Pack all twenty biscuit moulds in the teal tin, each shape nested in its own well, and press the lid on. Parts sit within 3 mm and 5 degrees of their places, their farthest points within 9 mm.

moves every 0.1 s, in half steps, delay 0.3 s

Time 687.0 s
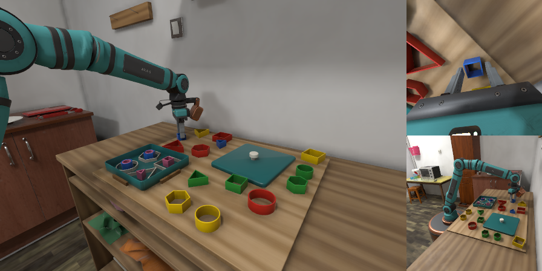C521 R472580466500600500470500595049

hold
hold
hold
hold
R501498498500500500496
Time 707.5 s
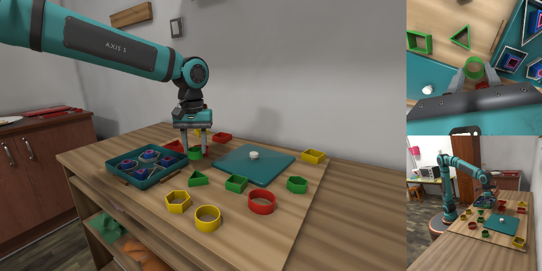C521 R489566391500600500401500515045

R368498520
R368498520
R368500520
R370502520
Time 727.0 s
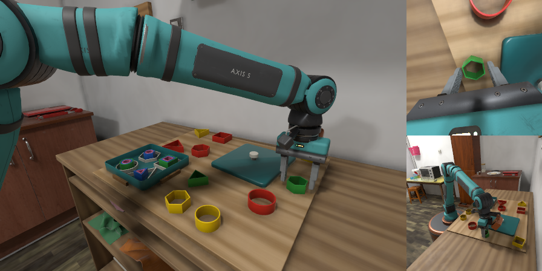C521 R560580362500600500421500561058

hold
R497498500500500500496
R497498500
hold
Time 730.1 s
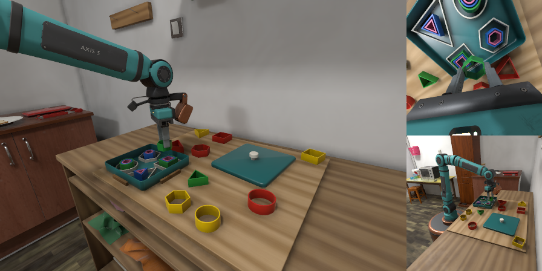C521 R462567411500600500457500590045

R472510510501506503500
R488506504
R497504501
hold
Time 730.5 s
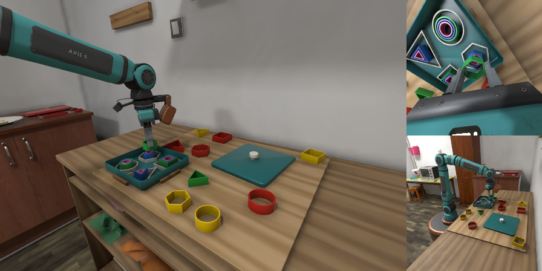C521 R449569417501600500463501593045

hold
hold
hold
hold
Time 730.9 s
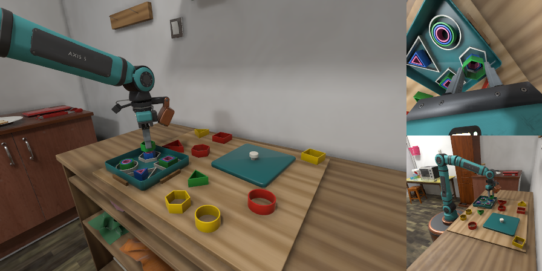C521 R447570418500600500465500594045

hold
R501498498
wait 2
R500502496
R500506496
R500514496
R499518497
R499522497
R499524497
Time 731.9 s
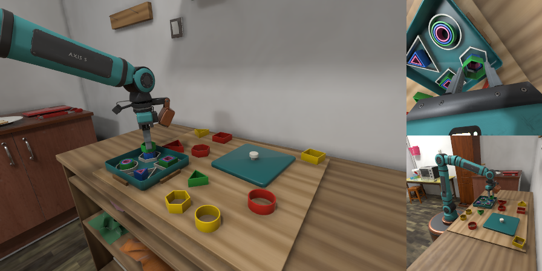C521 R447571418500600500465500594045

R499524497
R500524500
R500520500
R500516500
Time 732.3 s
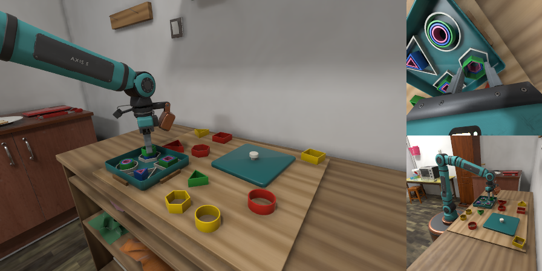C521 R447575417500600500465500594045

hold
hold
R499500497
hold
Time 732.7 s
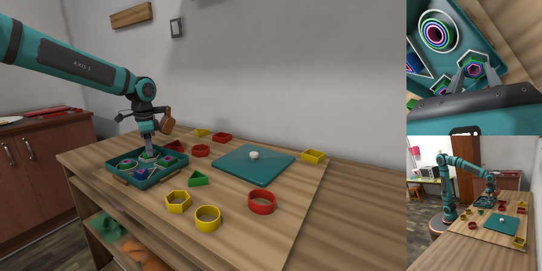C521 R448579418500600500465500594045

hold
R499500497502500501510
R499500497502500501506
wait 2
R500490500
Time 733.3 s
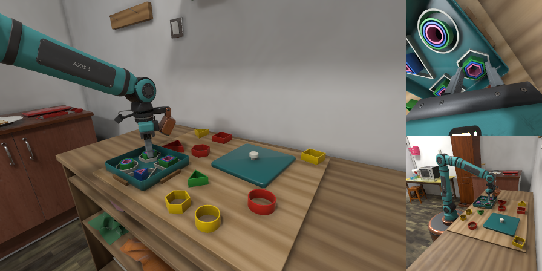C521 R448579418500600501465499593055

R500480500
R501466498
R501454496
R511454489498502499500
R524462477498504499500
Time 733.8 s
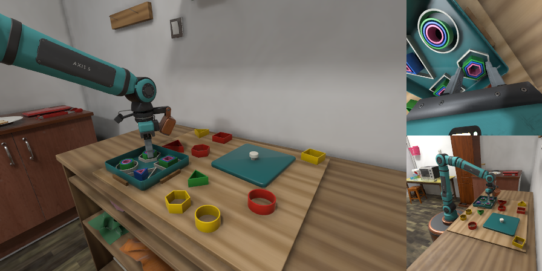C521 R448578418499600501465499593051

R544478457498506499512
R564488436500508500500
R582494421500510500500
R595496410500510500500
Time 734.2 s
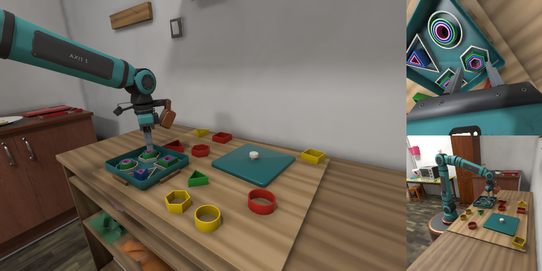C521 R449571416500600500465500594051

R601498405501510498500
R604498403499510497500
R604500402499510498500
R604500403498510499500
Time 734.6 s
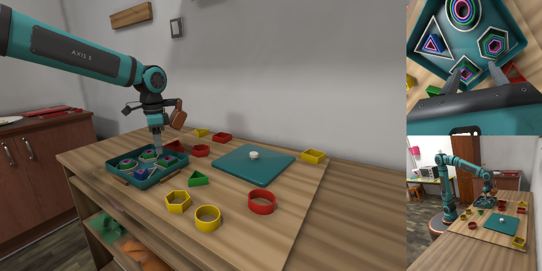C521 R461570405499600501470499595063

R597502408498510499500
R586502419499510498500
R569504434499508498500
R549504453
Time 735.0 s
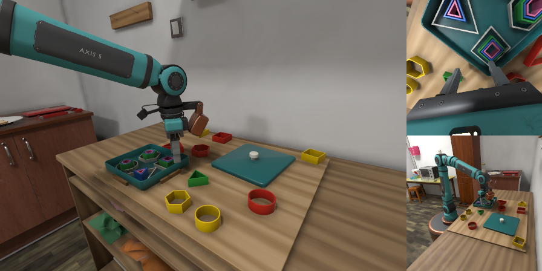C521 R478570389500600501476499597063

R528502471
R513502486500502500500
hold
hold
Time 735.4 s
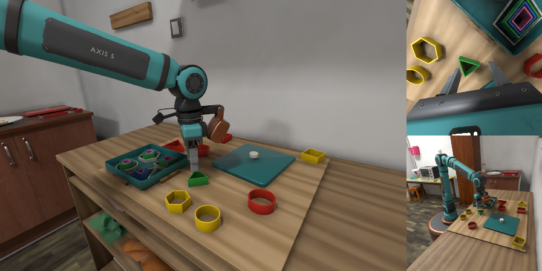C521 R491571378500600500480500598063

hold
hold
hold
hold
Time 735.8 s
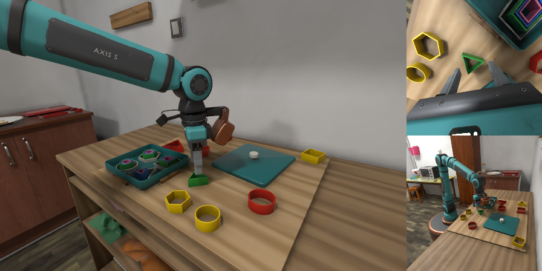C521 R493572376500600500481500598063

R498498502
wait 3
R496508501
R496520501
R496532501
R496536499
R498532500
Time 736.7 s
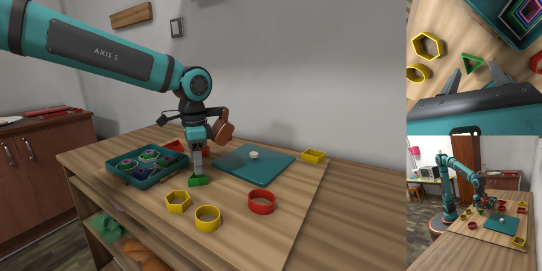C521 R493573376500600500481500598063

R498524500
R498514500
hold
hold
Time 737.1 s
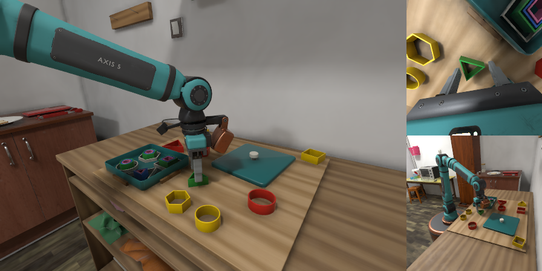C521 R493579376500600500481500598063

hold
R498498500498500500484
hold
hold
hold
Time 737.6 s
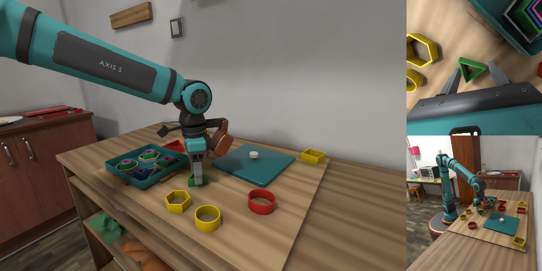C521 R493580376500600500481500598063

hold
R498498500500500500496
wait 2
R494484501500496500500
R487470502500488500500
R473450503500476500500
R460438504500464500500
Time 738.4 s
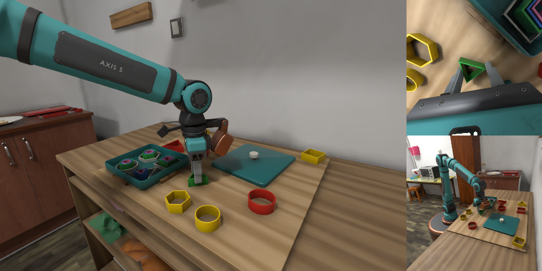C521 R493580376500600499481501598050

R447436507500456500500
R437442508500452500500
R433462509500450500500
R430480507502450501500
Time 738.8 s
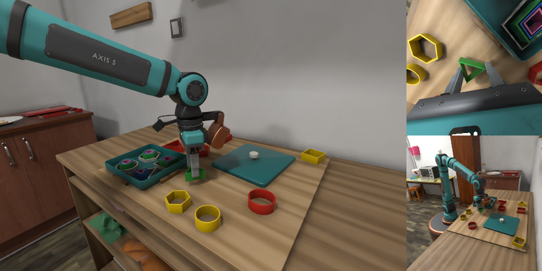C521 R489574377500600499471501596050

R429492509502450501500
R430496509502450501500
R427498510500450500500
R428498509500450500500
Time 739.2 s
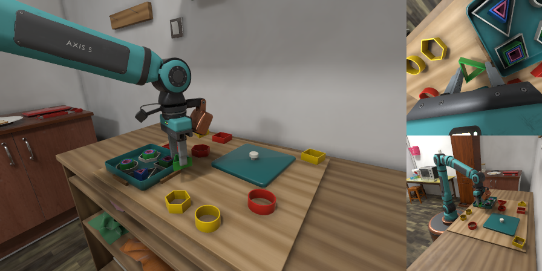C521 R479567378500600499445501584050

R428498509500450500500
R430498507500450500500
R429500507500450500500
R431502507501450502500
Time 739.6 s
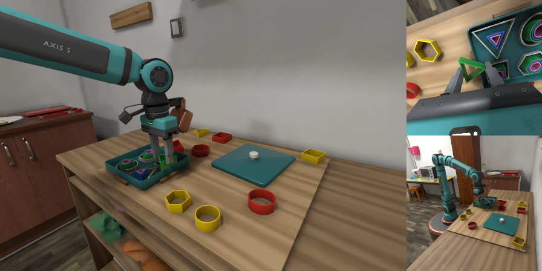C521 R467567380500600499424501564050

R437506508501452502500
R446510506501454502500
R459512504500464500500
R471514502500474500500
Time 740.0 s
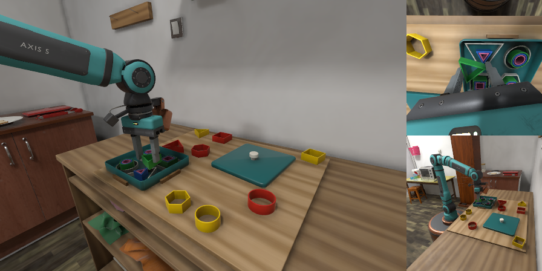C521 R456567381501600499408501540050

R486510501500486500500
R492508501
hold
hold
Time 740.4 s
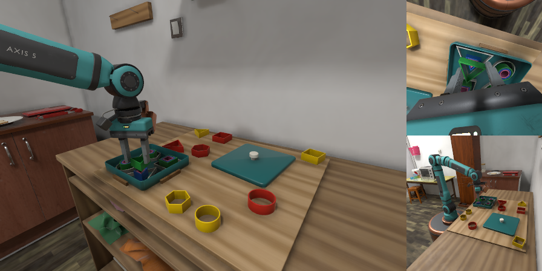C521 R449569382500600500402501518050

hold
R500498498
hold
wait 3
R500498498
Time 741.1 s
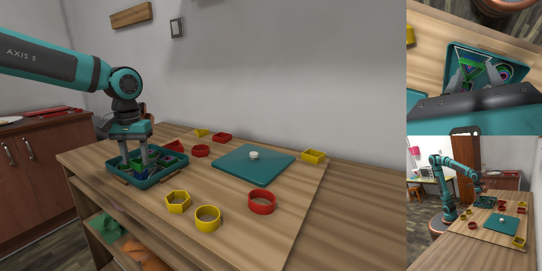C521 R448570382500600500401500515050

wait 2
R500502498
R500508498502498500500
R500514498
R500520498
R498522498500500500500
R498524498
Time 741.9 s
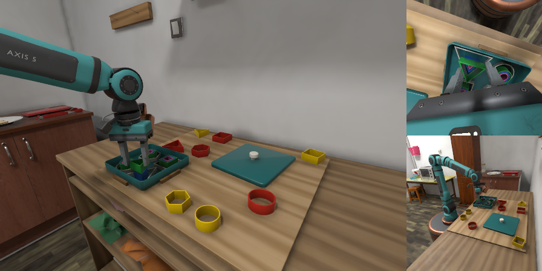C521 R448571382500600500401500515050

R498524498
R498524498
R500520498
R500516500
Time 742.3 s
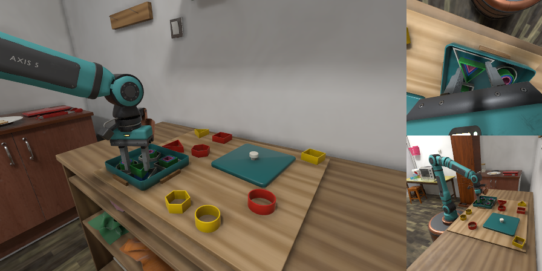C521 R448575382500600500401500515050

hold
R498504500
R498500498
hold
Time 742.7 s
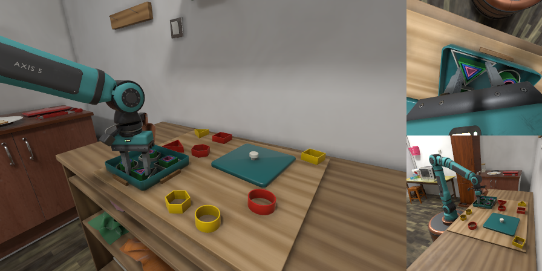C521 R448579382500600500401500515050

hold
R498500498500500500510
R498500498500500500506
hold
hold
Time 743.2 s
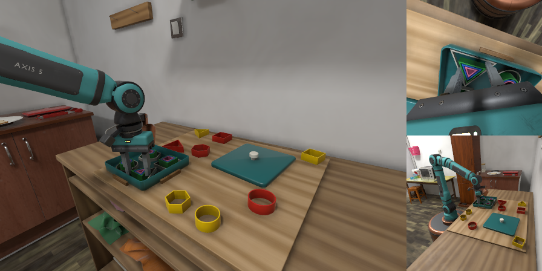C521 R448579382500600500401500515054

R500490500
R500480500
R503466495
R510454488
R526454474
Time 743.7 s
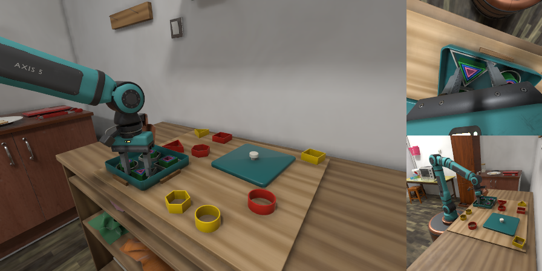C521 R448579382500600500401500515056

R546462457
R567476437500500500511
R585488418
R597496406
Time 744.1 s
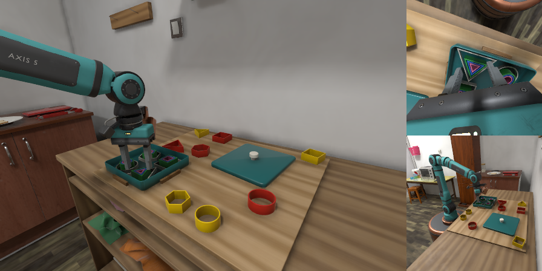C521 R450572380500600500401500515056

R604498399
R608498399
R610498397
R608500397
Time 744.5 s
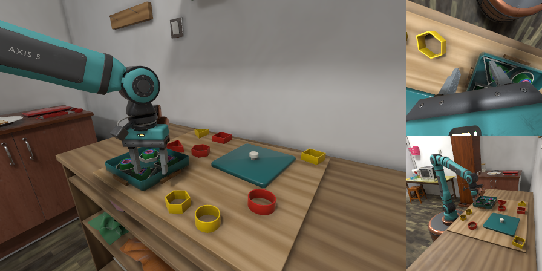C521 R464570367500600501401500515067

R608500397
R601502404
R592502413
R573504431
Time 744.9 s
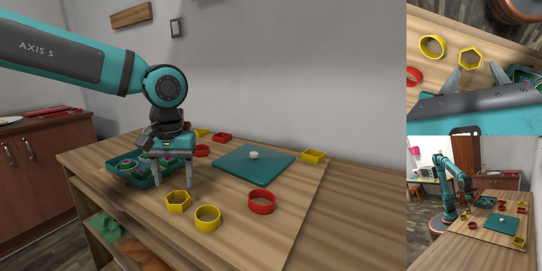C521 R482570351500600501401499515067

R551504450
R530504469
hold
R503500495
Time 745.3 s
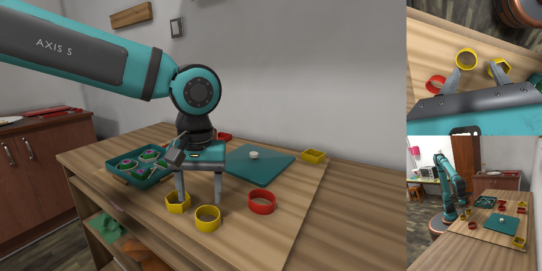C521 R497571337500600501401499515067

hold
hold
hold
hold
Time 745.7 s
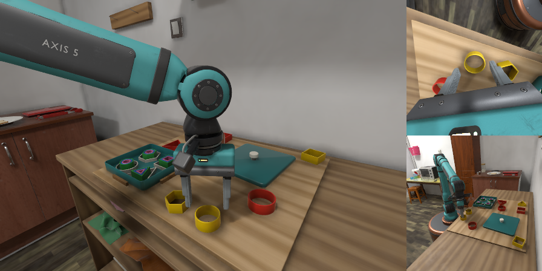C521 R500572334500600500401500515067

hold
hold
R496496501
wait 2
R496510501
R496522503
R496532503
R498534502
R498530500
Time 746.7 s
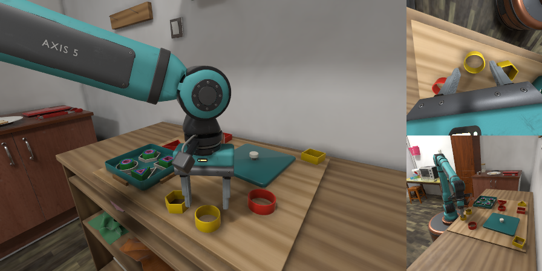C521 R500572335500600500401500515067

R498524500
hold
R498504500
hold
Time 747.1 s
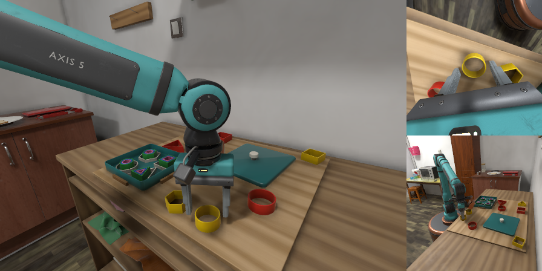C521 R500578335500600500401500515067

R496498499500500500484
hold
hold
R498498500
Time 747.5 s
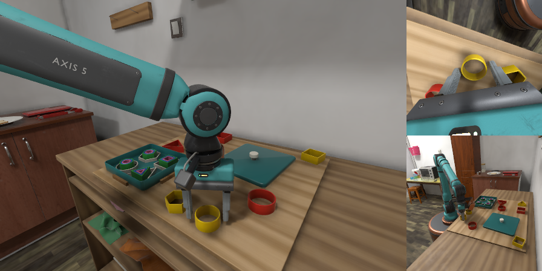C521 R500580335500600500401500515067

hold
R498498500500500500497
hold
R498498500
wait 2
R491486507
R482470515
R466448531
R450436546
R431436565
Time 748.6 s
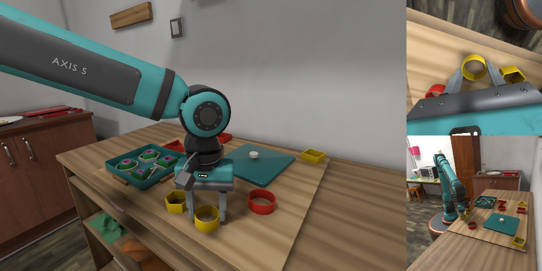C521 R499580335500600500401500515054

R418444577
R410462586
R406478589
R406492589
